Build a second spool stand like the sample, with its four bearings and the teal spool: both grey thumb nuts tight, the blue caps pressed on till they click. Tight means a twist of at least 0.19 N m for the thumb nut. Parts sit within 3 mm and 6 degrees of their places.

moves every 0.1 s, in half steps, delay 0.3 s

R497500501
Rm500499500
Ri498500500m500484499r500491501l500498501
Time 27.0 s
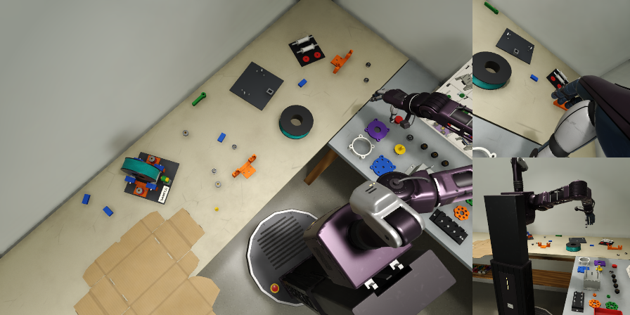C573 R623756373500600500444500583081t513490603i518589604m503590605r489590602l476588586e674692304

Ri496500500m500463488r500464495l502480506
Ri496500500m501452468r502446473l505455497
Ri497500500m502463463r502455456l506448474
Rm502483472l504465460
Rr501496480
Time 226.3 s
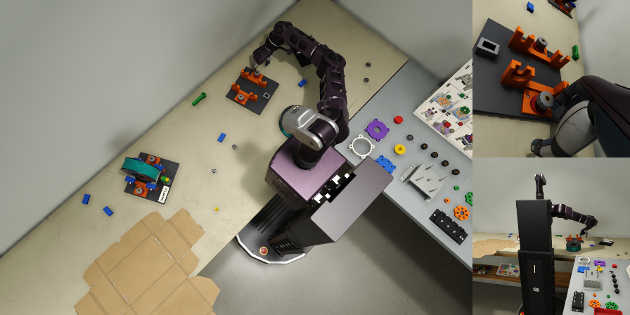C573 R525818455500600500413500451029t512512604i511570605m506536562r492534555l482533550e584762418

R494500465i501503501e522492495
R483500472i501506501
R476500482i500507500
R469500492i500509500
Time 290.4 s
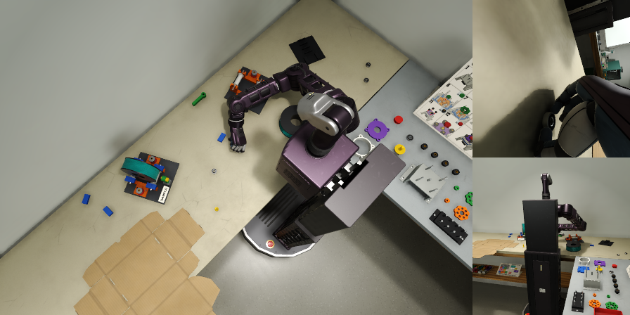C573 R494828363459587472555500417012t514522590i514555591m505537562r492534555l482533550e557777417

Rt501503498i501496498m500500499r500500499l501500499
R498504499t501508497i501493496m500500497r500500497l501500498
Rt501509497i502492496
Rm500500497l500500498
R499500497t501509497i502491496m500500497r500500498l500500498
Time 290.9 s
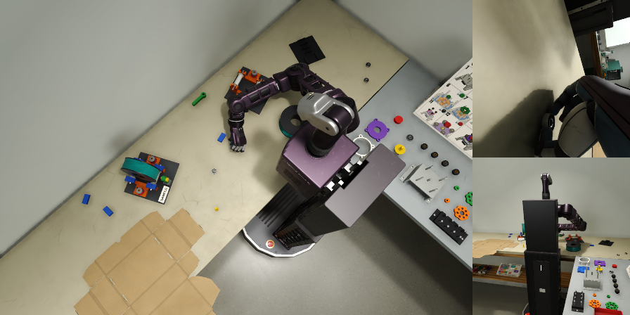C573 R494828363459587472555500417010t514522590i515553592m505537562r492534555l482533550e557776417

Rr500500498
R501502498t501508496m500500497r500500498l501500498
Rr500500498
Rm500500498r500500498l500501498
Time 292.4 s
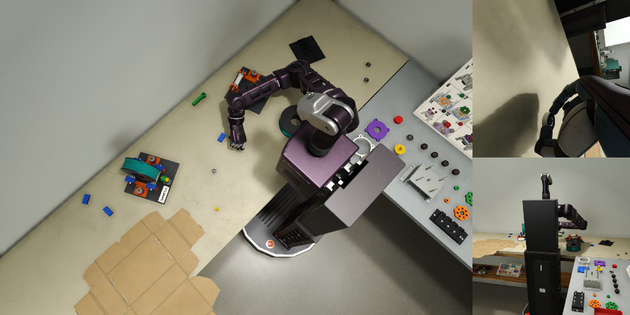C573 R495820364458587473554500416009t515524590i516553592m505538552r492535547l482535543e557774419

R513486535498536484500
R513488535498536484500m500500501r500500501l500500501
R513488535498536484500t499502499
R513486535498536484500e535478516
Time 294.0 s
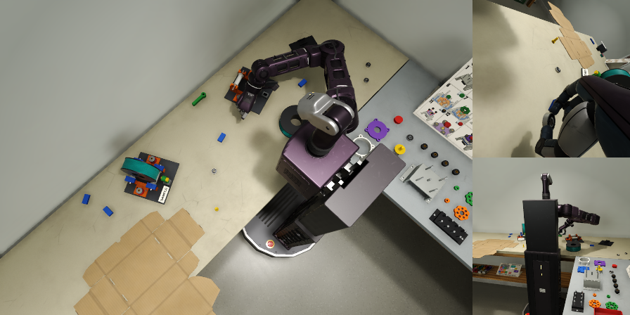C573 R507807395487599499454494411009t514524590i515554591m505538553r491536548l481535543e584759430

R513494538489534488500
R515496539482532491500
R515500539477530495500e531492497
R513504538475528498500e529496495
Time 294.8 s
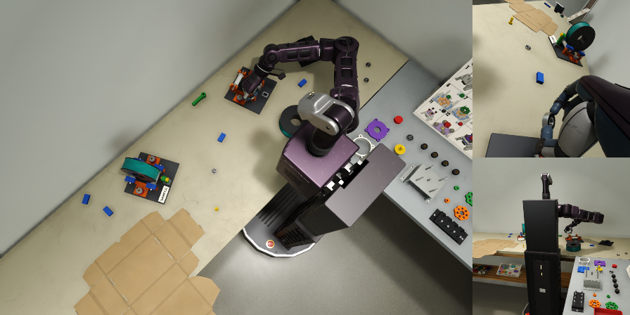C573 R513804409499599483420489441009t514524590i515554591m505538553r491536548l481535543e595755430

R513506535472528498500
R513506535472528498500
R515506536472528498500
R516506534472526498500
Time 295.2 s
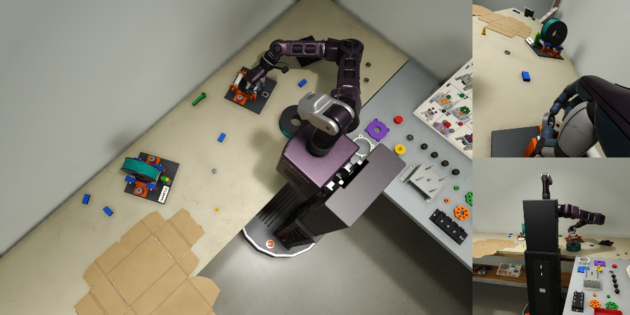C573 R516805418495592462409480463009t514524590i515554591m505538553r491536548l481535543e600756428

R516506534475526498500
R516504534475528498500
R516504534472528498500
R514506533472528498500
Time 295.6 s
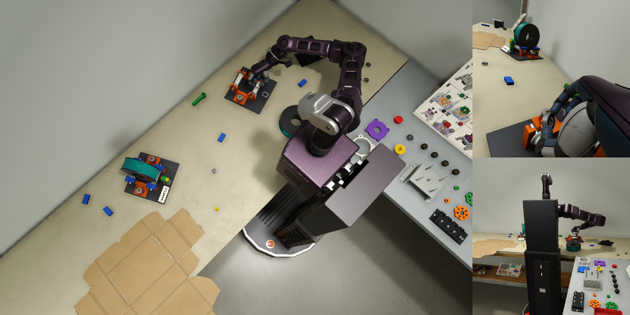C573 R519806425487583445404476486009t514524590i515554591m505538553r491536548l481535543e603758426

R514508533473528497500
R514506533473528497500
R517506533472526498500e508518488
R515506532474526500500e506524487
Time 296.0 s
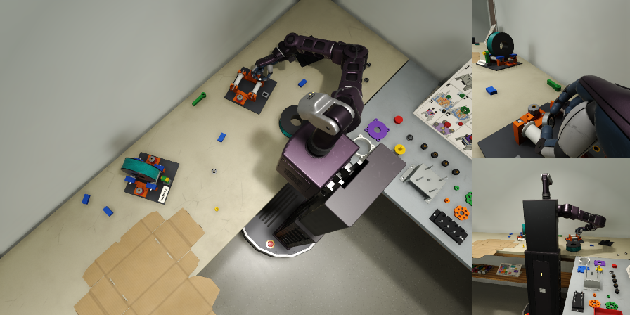C573 R522807432476571434403477511009t514524590i515554591m505538553r491536548l481535543e605760425

R513506528477524499500e506524487
R511504524479520498500e505520489
R510504521482518498500e502518489
R506502516487514498500e502516489
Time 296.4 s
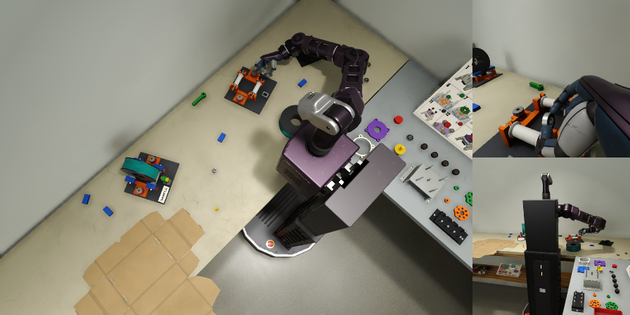C573 R525808439463558427407482533009t514524590i515554591m505538553r491536548l481535543e606763423

R504502508491508499500
hold
hold
hold
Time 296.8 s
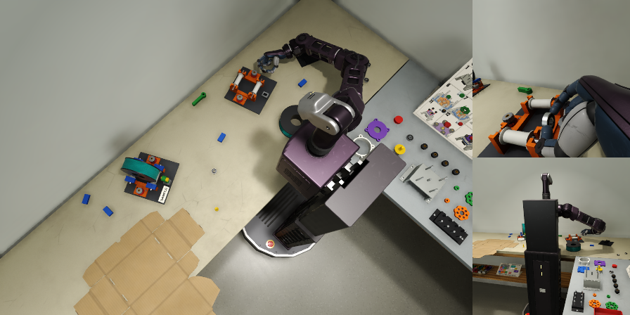C573 R526809443455550426412488545009t514524590i515554591m505538553r491536548l481535543e607767421

R498514496503498499500
R497532493e485528490
R496540492503498499500e481538485
R498536492501498498500e483534486
R498528492
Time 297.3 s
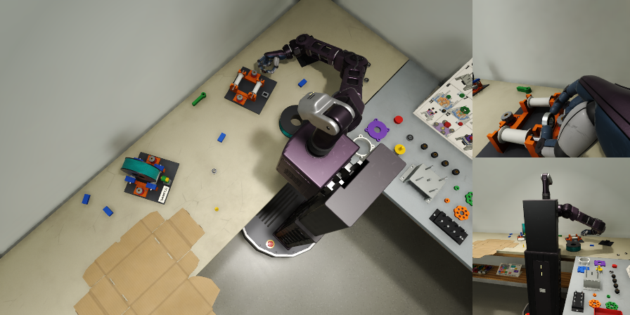C573 R526810444455549425412488545009t514524590i515554591m505538553r491536548l481535543e607768420

R496522492
hold
R498504496
hold
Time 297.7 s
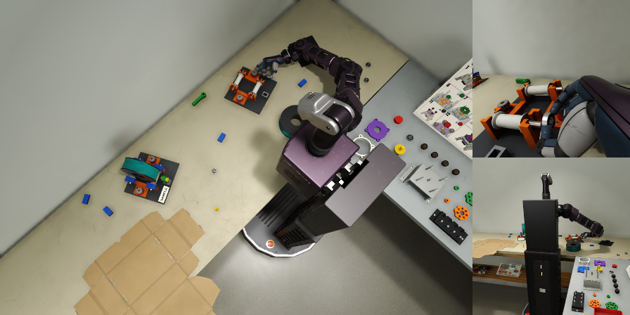C573 R526817442457550425411489544009t514524590i515554591m505538553r491536548l481535543e603774418

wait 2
R498500496
R497500493501500498500
R495500489
R494498487
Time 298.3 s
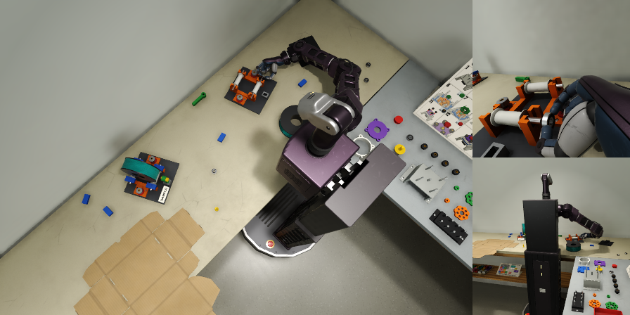C573 R526819442457550425411489544009t514524590i515554591m505538553r491536548l481535543e602775417

R494498487
R493498488
R493498488
R493498488
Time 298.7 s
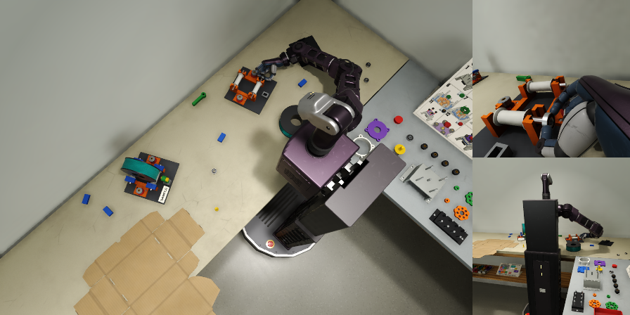C573 R525819440457551425411489544009t514524590i515554591m505538553r491536548l481535543e603775417

R497498491
R499498497t501503499i501495498
hold
Rt501505498i501493498r500500499
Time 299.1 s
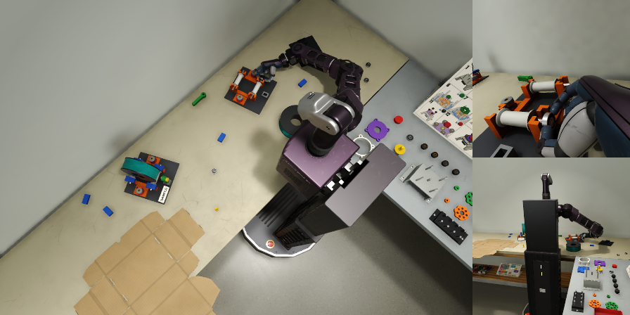C573 R524819439457551426411489544010t514524590i515554591m505538553r491536548l481535543e604775417

Rm500500499l500500499
hold
R499500497
Rt500503499i500496499
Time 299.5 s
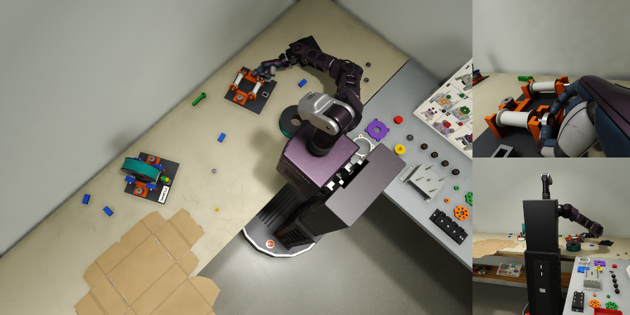C573 R524819439457551425411489544010t515524590i515553591m505538553r491536547l481535543e604775417

Rt500501500i500499500
Rt500498500i500502500m500500501
Rt500496501i500504500l500500501
Rt500495500i500505500
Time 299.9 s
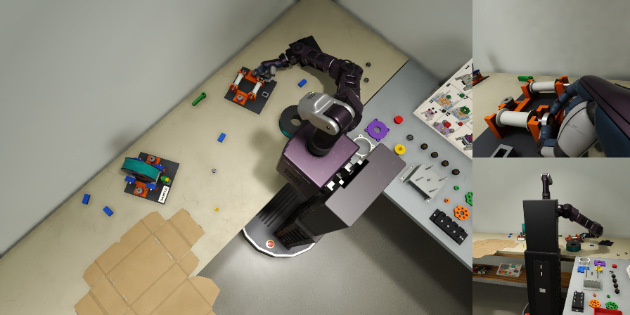C573 R524819439457551425411489544010t515524591i515553592m505538552r491536547l481535542e604775417

hold
hold
Rt500500499
R500498500502498501500i499502500
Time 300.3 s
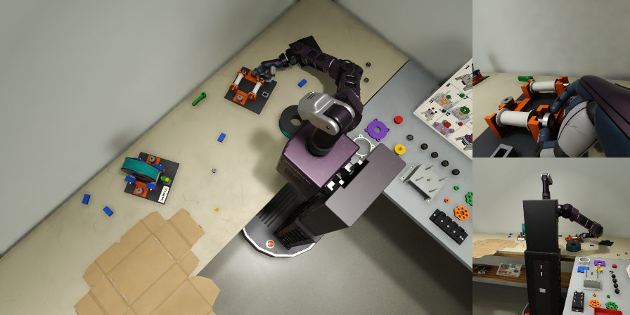C573 R524819439457551425411489544015t515520591i515557591m505538553r491536547l481535543e604775417

R504498508502496501500
R507496514500494500500m500500501r500500501
Rt499500500m500499504r500499503l500500501
Rm500500505l501499503
Rm500500505r500499505l501498505
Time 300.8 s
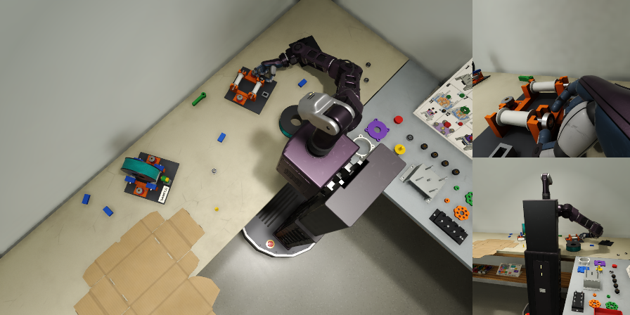C573 R524819439457551425410488543017t515519590i514559591m505538553r491536547l481535543e603775417

Rm500500505
Rt500502500i500498500m500499504r500499505l501499504
Rt501512500i502489500m500499503
Ri501489500
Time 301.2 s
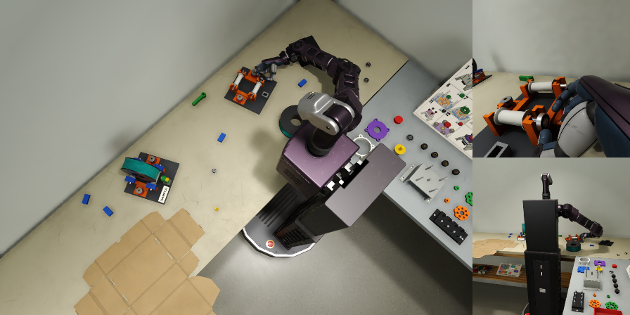C573 R525819441459551424410489541017t514519590i514560591m505538558r491535550l481534546e602775418

Rt500501500i500498499
Rt500495500i500501500
Rt500502500i500498500
Rt500502499i501492498m500500499r500500499l500500499
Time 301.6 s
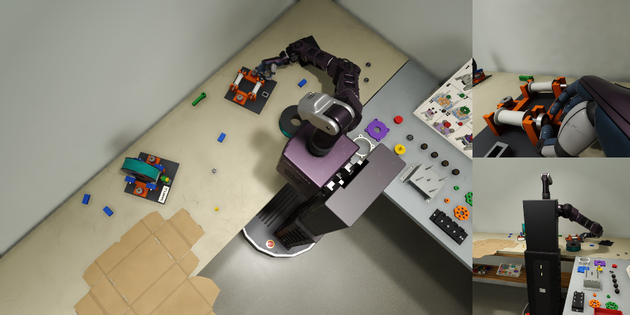C573 R525819441459551424410489541005t515527590i515552592m505536562r491534555l482533550e602775418

Rt500497500i500499500r501500500l500499500
Rt500502500i500499500m500500501r500500501
Rm500500501r500500501l500500501
Rt500503501i500499501
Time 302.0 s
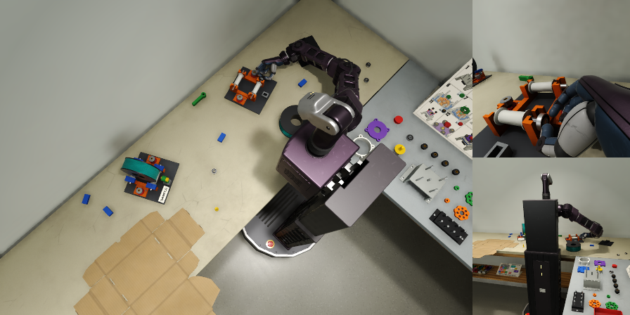C573 R525819441459551424410489541005t515526590i515551592m505536562r491534555l482533550e602775418

Rt500503500
Rt501503498i501496498l500500499
Rt500501500i500499500l501500500
Rt500503498i500496498m500500499l500500499
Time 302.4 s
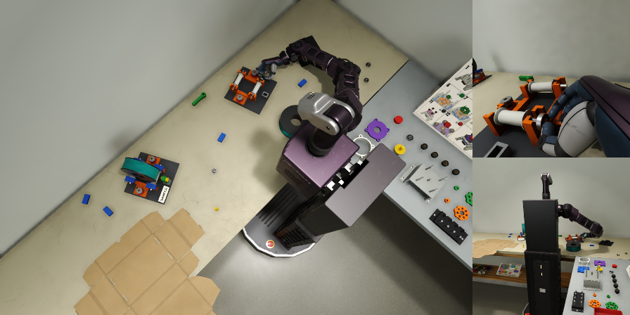C573 R525819441459551424410489541002t515528591i515549592m505536562r492534556l482533550e602775418

R498500496t500501501i500502501m500501500l501500500
R496500492i500502501
R495500489m500500501
R496498488
R494500487
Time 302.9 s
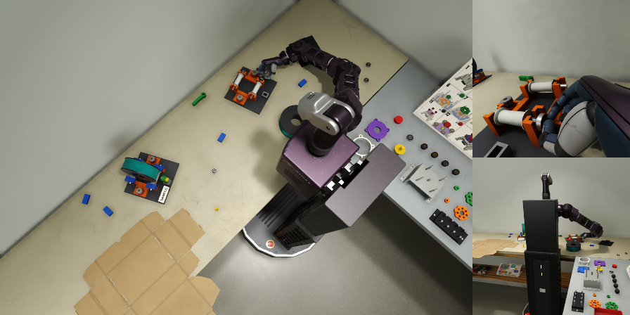C573 R525819441459551424410489541000t515531589i516546591m505536562r492534556l482533550e602775418

R499498497
Rt500499500
Ri499500501
R499500497
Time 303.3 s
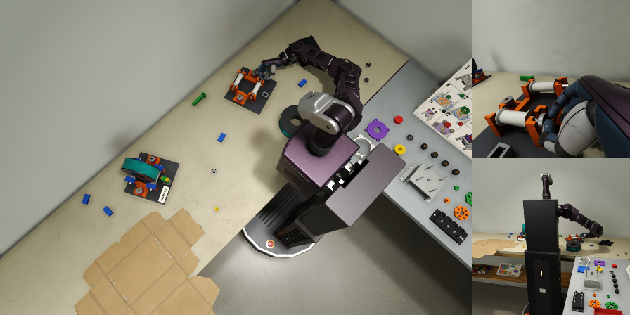C573 R525819440459551425410489542000t515531590i516548591m505537563r492534556l483533550e603775417

hold
hold
hold
R499500497501498498500
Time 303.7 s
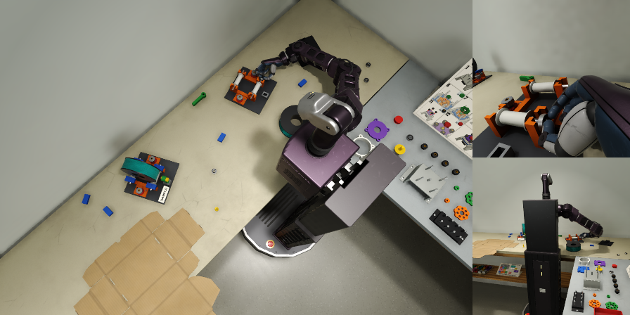C573 R525819440459551424410489541000t515531590i515548592m506536563r492534556l483533550e602775417

R499500494503488499500i500501500
R496500495504478498500
R496500495501490498500
R499500494499514502500
R502500494498530503500
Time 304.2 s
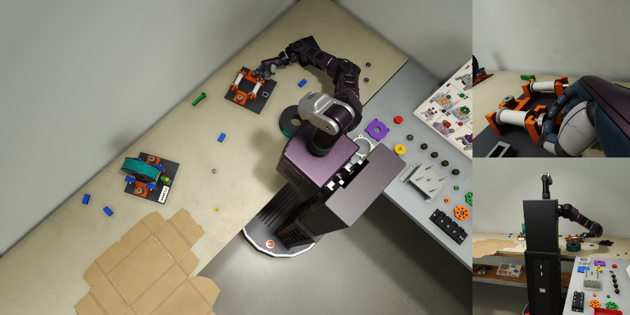C573 R525819440462552423408489538000t515530590i515548592m506536563r492534556l483533550e601775418

R501498496496530502500
R498498496498510499500i499501501
R498500496501486498500
R495500497504470498500t500500501
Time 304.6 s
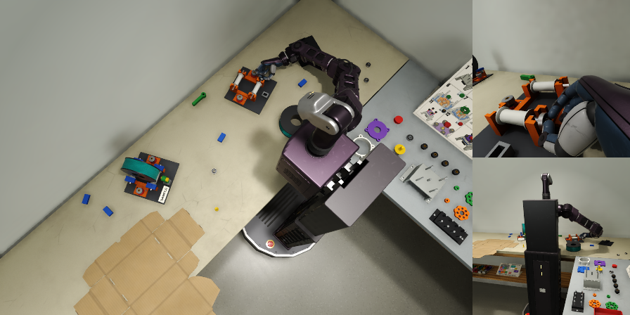C573 R525819440460551424409488540000t515531590i516548591m505536563r492534556l483533550e603776417

R495500497504468498500
R498498496501490498500
R499500494499514502500i499501502
R500500493498528503500
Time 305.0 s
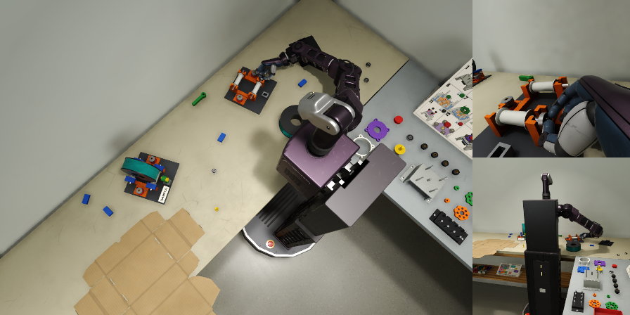C573 R525819440461551424409489539000t515531590i515548591m506536563r492534556l483533550e601776417

R502500494497530501500
R499500494500510500500
R496500495503486499500
R497500498501482498500
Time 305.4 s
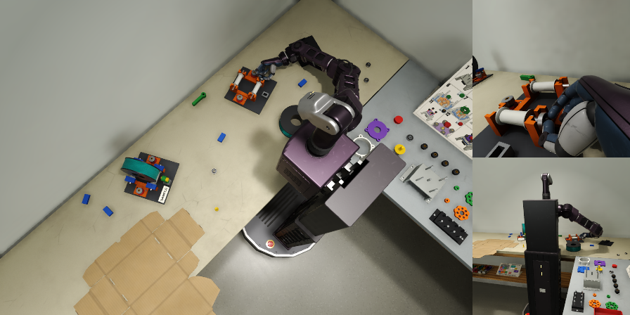C573 R525819440460551424409488540000t514531591i515548592m506536563r492534556l483533550e603776416

hold
R501498498500498500500i500500499
Ri500499499
R498498499
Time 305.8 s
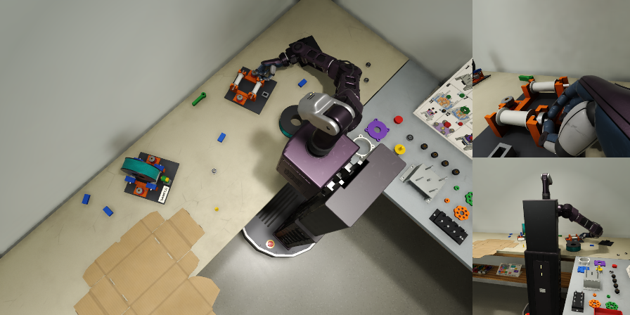C573 R524819439459551425410489541000t514531591i515549593m506536563r492534556l483533550e603776417

hold
hold
hold
R497498493
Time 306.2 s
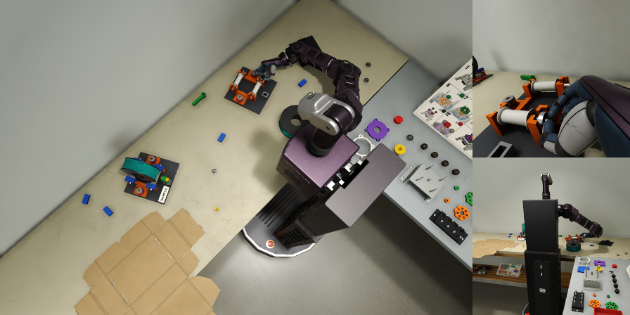C573 R525819439460551424409489541000t514531591i515548592m506536563r492534556l483533550e602776417

R494498491
R494498491
R496500492
R499498497
hold
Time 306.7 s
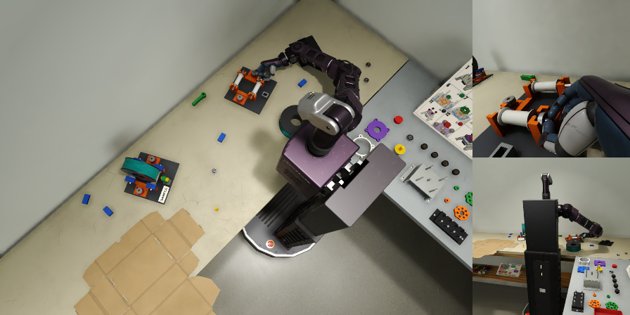C573 R524819439460551424409489541000t514531591i515548592m506536563r492534556l483533550e603776417

R499500497
Ri500501500
hold
hold
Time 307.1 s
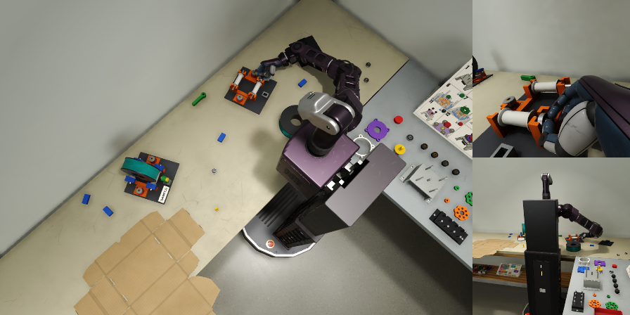C573 R524819439460551424409489541000t514531591i515548592m506536563r492534556l483533550e603776417

R506490509t500496500i499504500
R511478519t499484500i498517499
R510468521t499486500i498515499
R506466513t499489501i499510500
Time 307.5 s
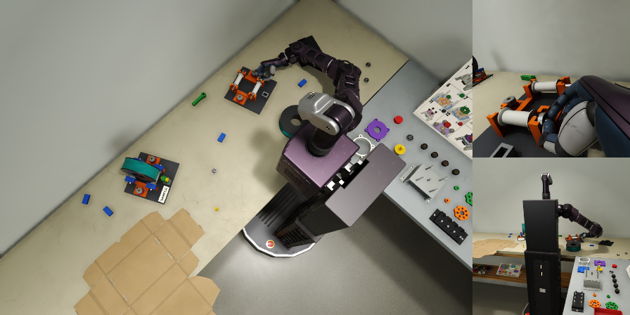C573 R524819439460551424409489541000t514531591i515548592m506536563r492534556l483533550e603776417

R504476505t500497499i500502500
hold
Rt500500499
hold
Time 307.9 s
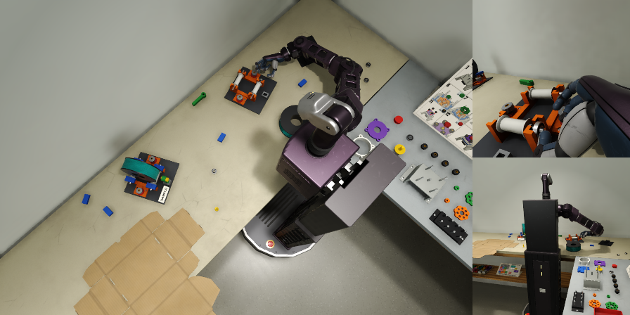C573 R526813442460551424409489541020t513517591i514563591m505536563r492534556l483533550e603774418

hold
R496512492t501512500i501489500
R492526487
R492532487500502500500i501488500
R495528489t501505500i501495500
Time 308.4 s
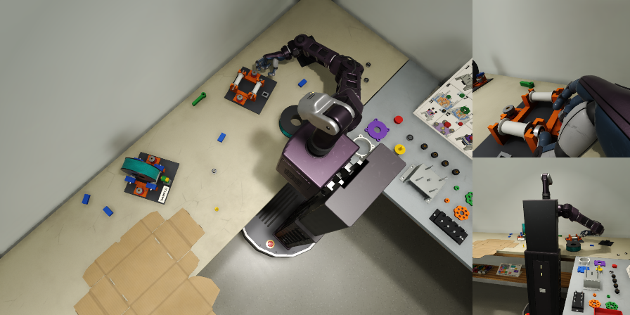C573 R526812443460551424409489541021t513516590i514563591m505536563r492534556l483533550e604773418

R497516493t500503500i500496500
Rt500501500i500499500
Rt500497498i501495498m500500499r500500499
Rt500499500i500499500r500501500
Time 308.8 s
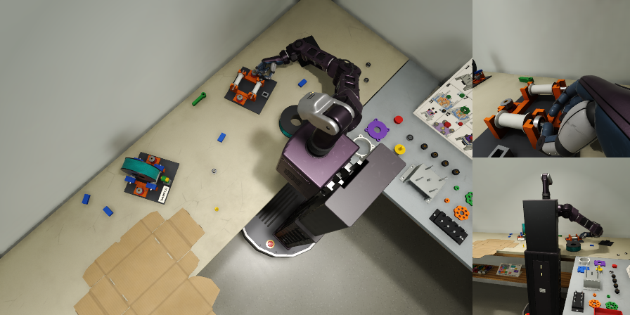C573 R525817441459551424410489541004t514528591i515551591m506536563r492534556l483533550e602776417

Rt500502498i500496498r500500499
R498498496t500503501i500501501r500500501
R497498493t501504498i501495498r500500499l500500499
R497498491t500501501i500502501m500500501r500500501l499500500
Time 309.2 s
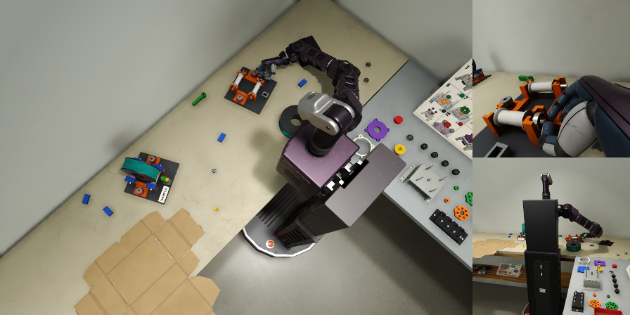C573 R525819441459551425410489541001t515528590i516547591m506536562r492534555l483533550e602777417

R497498491
R495500489l500500501
R495500489500498500500
R497500491
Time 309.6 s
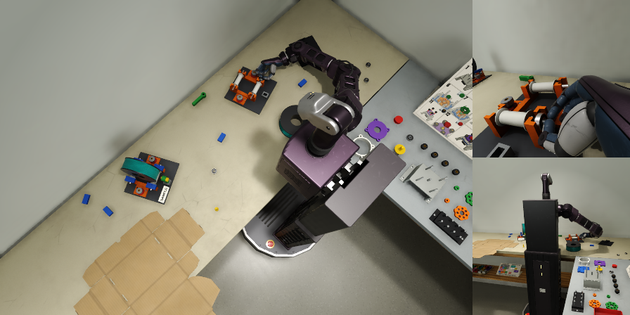C573 R524819440459551425410489541000t515532589i516545590m506536562r492534555l482533549e602777416

Rr500500499
R499498497
R499498497500500500500i500500501
hold
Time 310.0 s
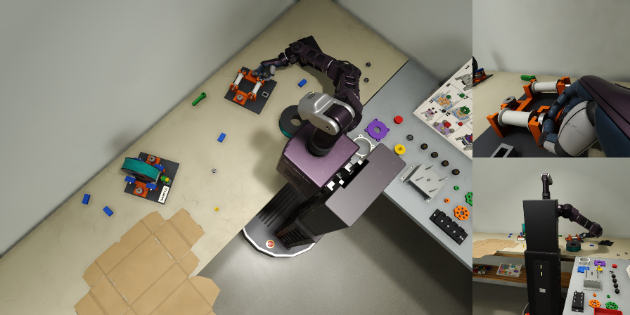C573 R524819439459551424409489541000t515531590i516548591m506536563r492534556l482533550e603777416

Ri499500501
Ri499500501
hold
Rt500496500i499504501
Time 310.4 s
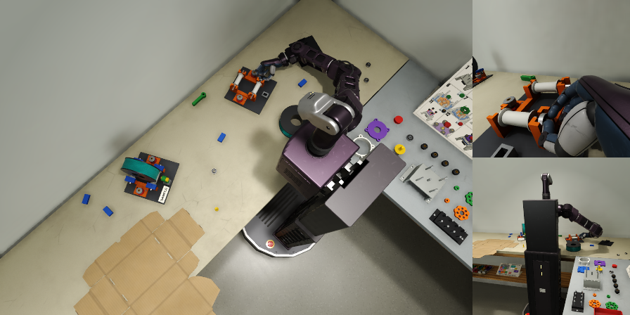C573 R524818439459551424410489541000t515531590i516548591m506536563r492534555l482533550e603777416

R504492505t499485501i497517500
R511482517t499487501i497519500
R512470522t499489501i498513499
R508466517t500496499i500502499
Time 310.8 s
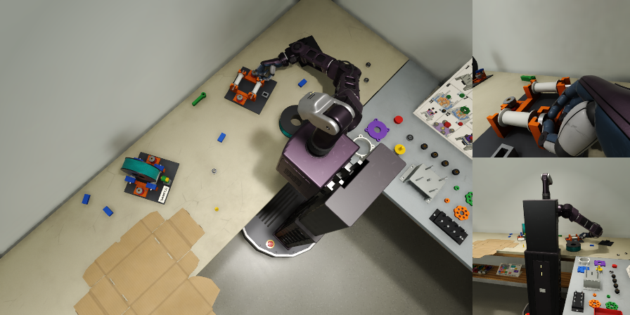C573 R524818439459551424410489541000t515530590i515548592m506536563r492534555l482533550e603777416

R504474508t500498499
R502488501
hold
Ri500499500
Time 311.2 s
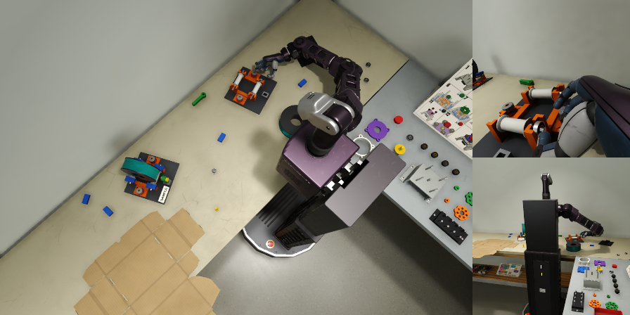C573 R526814442459551424409489541021t514517592i513565592m506536563r492534555l482533550e603774418

hold
R498504496t501510500i501491500
R495516489t501512500i502488500
R493528486i501488500
R493530486t500506500i500495500
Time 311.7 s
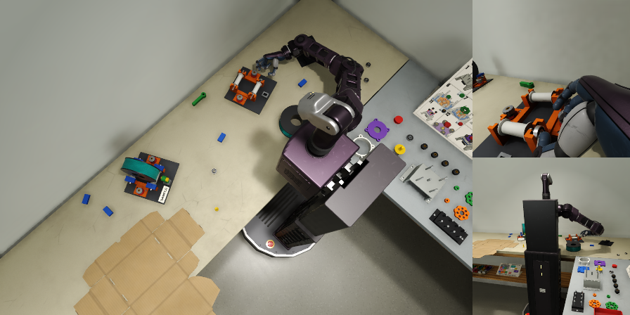C573 R526812443459551424409489541021t514516591i514563591m506536563r492534555l482533550e604774418

R494524491t500503500i500496500
Rt500503500
R499504497t500496499i501495499m500500499l500500499
Rt500496500i500499500l500500499
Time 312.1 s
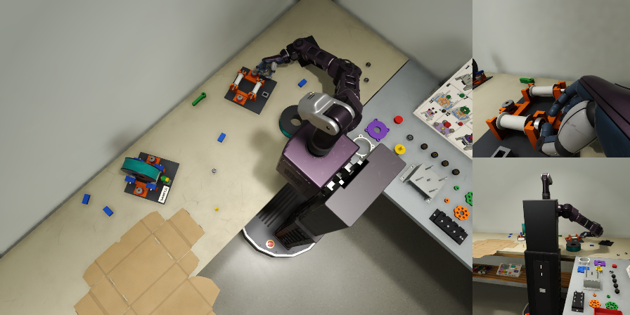C573 R525817441459551424409489541003t515528591i515551592m506536563r492534555l482533550e602776417

Rt500501499i500497499
Rt500501500i500501500l500500501
R498498496t500502499i500498499l500500501
R496498492t501508496i502493496m500500499r500500498l500500499
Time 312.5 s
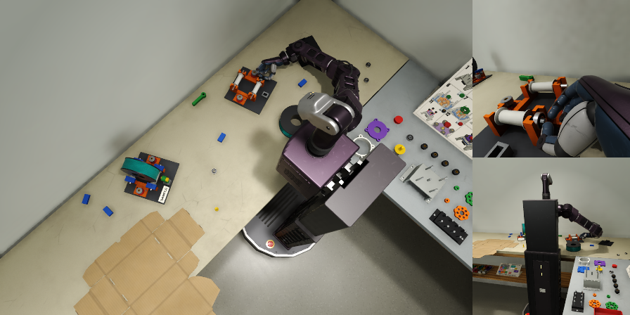C573 R525819440459551424409489541002t515527590i516547591m506536562r492534555l482533550e602777416

R495498489t500501500i500499500m500500501r500500501l501500500
R495500489t500501501i499503501r500500501
R495500489r500500501l500500501
R495500489
